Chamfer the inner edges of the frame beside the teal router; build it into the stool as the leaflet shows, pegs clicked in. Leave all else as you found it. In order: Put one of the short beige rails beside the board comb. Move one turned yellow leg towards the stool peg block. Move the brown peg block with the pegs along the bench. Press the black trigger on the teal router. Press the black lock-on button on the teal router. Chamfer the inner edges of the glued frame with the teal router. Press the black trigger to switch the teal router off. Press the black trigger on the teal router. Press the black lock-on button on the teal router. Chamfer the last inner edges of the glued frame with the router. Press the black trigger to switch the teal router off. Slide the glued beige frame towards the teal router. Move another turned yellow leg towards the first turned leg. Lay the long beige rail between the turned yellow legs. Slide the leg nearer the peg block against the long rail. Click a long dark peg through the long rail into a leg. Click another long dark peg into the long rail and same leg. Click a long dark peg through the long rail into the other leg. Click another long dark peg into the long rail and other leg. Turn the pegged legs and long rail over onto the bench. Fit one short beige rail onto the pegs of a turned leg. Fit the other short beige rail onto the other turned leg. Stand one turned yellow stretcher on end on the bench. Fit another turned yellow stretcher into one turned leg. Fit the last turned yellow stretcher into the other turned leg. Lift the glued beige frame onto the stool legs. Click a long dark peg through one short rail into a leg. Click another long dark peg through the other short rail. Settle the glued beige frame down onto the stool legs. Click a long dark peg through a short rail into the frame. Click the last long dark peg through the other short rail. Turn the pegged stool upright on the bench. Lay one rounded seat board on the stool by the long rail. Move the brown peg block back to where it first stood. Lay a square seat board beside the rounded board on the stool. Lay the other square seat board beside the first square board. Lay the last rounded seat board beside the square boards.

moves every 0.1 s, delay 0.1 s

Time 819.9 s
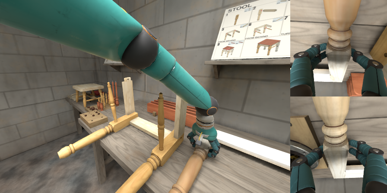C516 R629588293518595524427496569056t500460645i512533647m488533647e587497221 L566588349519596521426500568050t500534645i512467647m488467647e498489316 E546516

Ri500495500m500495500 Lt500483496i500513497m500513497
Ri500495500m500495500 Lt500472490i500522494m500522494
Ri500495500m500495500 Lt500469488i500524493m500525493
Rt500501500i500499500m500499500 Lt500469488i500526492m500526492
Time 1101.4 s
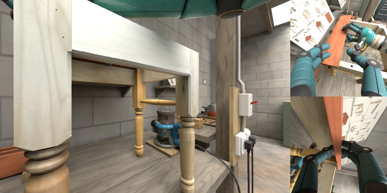C500 R463458361485519597488402518010t500485645i512512646m488511646e546446300 L426440332556547568577500436040t500529645i512471647m488472646e371474255 E496500

R501509500
R500509501i500475488m500476488
hold
hold
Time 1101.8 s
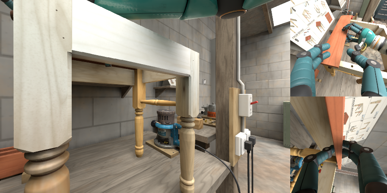C500 R463459361485518597488402517010t500487645i512514646m488513646e546446300 L426440332556547568577500436040t500529645i512471647m488472646e371474255 E496500

R500507501
R500506501
R500504501498501499500
R500502501
R499500501
R499498500
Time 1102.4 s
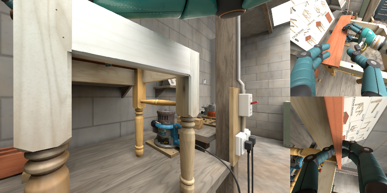C500 R464458361486519597488402518010t500486645i512513646m488512646e546446300 L426440332556547568577500436040t500529645i512471647m488472646e371474255 E496500

R499497500
R500497500
R500498500500501500500
hold
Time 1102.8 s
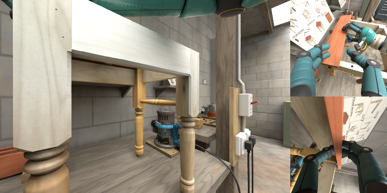C500 R463458361486520597488403519010t500486645i512512646m488512646e546446300 L426440332556547568577500436040t500529645i512471647m488472646e371473254 E496500

hold
R500499500500501500500
R501498500
R500498500500501500500
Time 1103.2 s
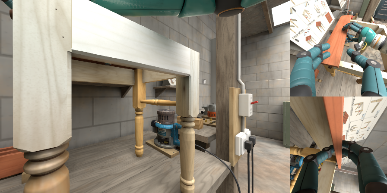C500 R463457361488520597488403519010t500485645i512512646m488512646e545446300 L426440332556547568577500436040t500529645i512471647m488472646e371473254 E496500

hold
hold
hold
R501501500
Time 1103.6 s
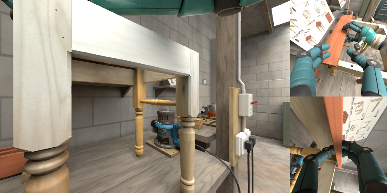C500 R463457361488521597488403519010t500485645i512512646m488512646e545445299 L426440332556547568577500436040t500529645i512471647m488472646e371474254 E496500

R501502501500499500500
R501502501
hold
hold
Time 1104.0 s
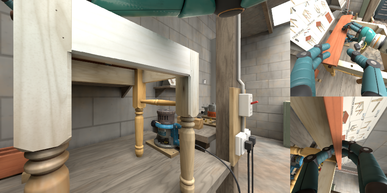C500 R464458362487520597488403519010t500485645i512512646m488512646e545446300 L426440332556547568577500436040t500529645i512471647m488472646e371474254 E496500

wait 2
R500501500
hold
R500501500
hold
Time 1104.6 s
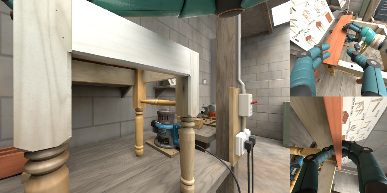C500 R464458362488520597488402519010t500485645i512512646m488512646e545446300 L426440332556547568577500436040t500529645i512471647m488472646e371474254 E496500

hold
R500501500
R500502500
R500503500500499499500
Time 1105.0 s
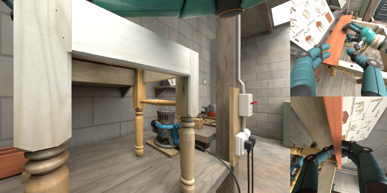C500 R464458362487520597488402519010t500485645i512512646m488512646e545446300 L426440332556547568577500436040t500529645i512471647m488472646e371474254 E496500

R500503501
R500503501
R499503501
R499503502
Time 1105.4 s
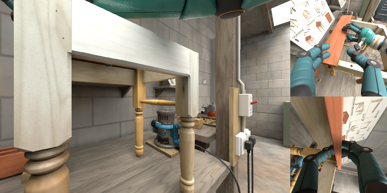C500 R464458362487520597488402518010t500485645i512512646m488512646e546447300 L426440332556547568577500436040t500529645i512471647m488472646e371474255 E496500

R499503502
R499503502
hold
hold
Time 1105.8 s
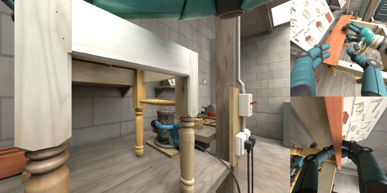C500 R463458362487520597488402518010t500485645i512512646m488512646e545447300 L426440332556547568577500436040t500529645i512471647m488472646e371474255 E496500

hold
R499502501
R500500501
R500498500
R500496500
hold
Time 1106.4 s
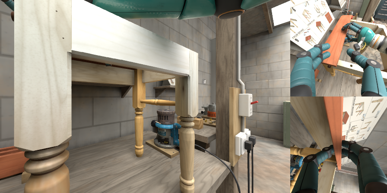C500 R463458362487520597488403519010t500485645i512512646m488512646e545446300 L426440332556547568577500436040t500529645i512471647m488472646e371474254 E496500

hold
hold
hold
hold
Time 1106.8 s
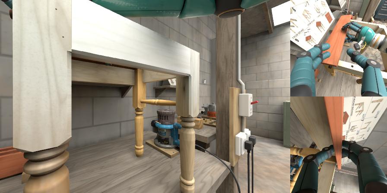C500 R463458362487521597487403519010t500485645i512512646m488512646e545446300 L426440332556547568577500436040t500529645i512471647m488472646e371474254 E496500

R500498499
hold
R500498500
hold
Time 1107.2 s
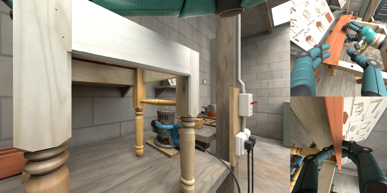C500 R463457362487521597487403519010t500485645i512512646m488512646e545446300 L426440332556547568577500436040t500529645i512471647m488472646e371474254 E496500

hold
R500500499500499501500
hold
hold
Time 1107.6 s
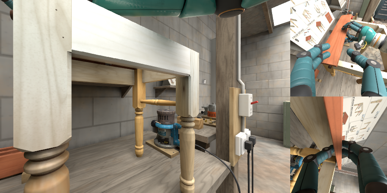C500 R463457362486521597488403519010t500485645i512512646m488512646e546446300 L426440332556547568577500436040t500529645i512471647m488472646e371474254 E496500

R500499500
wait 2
R500500499
R500501499e501498499
R500502500e501497499
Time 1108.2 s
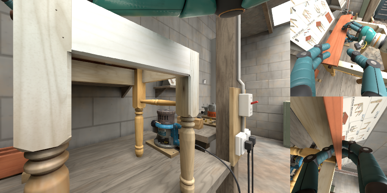C500 R463457362486521597488403519010t500485645i512512646m488512646e546446300 L426440332556547568577500436040t500529645i512471647m488472646e371474254 E496500

R500502500
R500503500
R500504500
R500505499
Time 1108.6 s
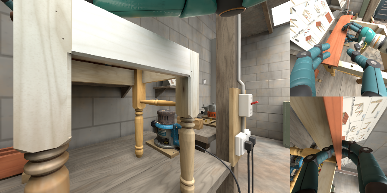C500 R463458362486520597488402519010t500485645i512512646m488512646e546446300 L426441332556547568577500436040t500529645i512471647m488472646e371474254 E496500

R500505499500499499500
R501506500
R501506500
R500506500i500476487m500478489
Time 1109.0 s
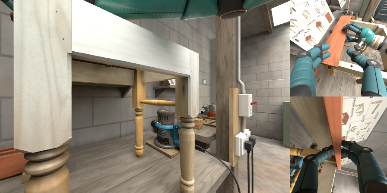C500 R463459361485520597488402518010t500485645i512512646m488511646e547447300 L426441332556547568577500436040t500529645i512471647m488472646e371474254 E496500

R500505500
hold
hold
hold
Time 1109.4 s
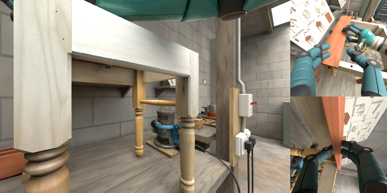C500 R463460361485519597488402518010t500485645i512512645m488510645e547447300 L426441332556547568577500436040t500529645i512471647m488472646e371474254 E496500

Rt500515494i500487495m500489496
R500502501t500501500i500499500m500499500
R500501501t500499500i500501500m500501500
R500500500t500498499i500503500m500503500
R500498499t500497499i500503500m500504500
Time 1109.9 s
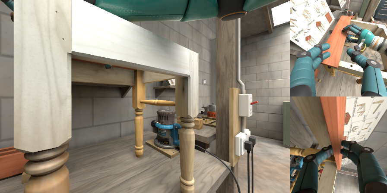C500 R464461361485520597488402518014t500482646i512514646m488511646e547447300 L426441332556547568577500436040t500529645i512471647m488472646e371474254 E496500

R500498498t500493499i500508500m500510500
R501498497t500491500i500510501m500511501
R501498497t500493500m500510501
R500498497t500497500
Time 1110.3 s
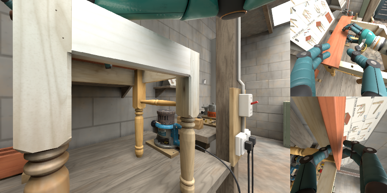C500 R464460360485520597487403518028t500476646i512521646m488520646e547447300 L426441332556547568577500436040t500529645i512471647m488472646e371474254 E496500

R500498496
R501497492t500501500
R502495488
R503494487
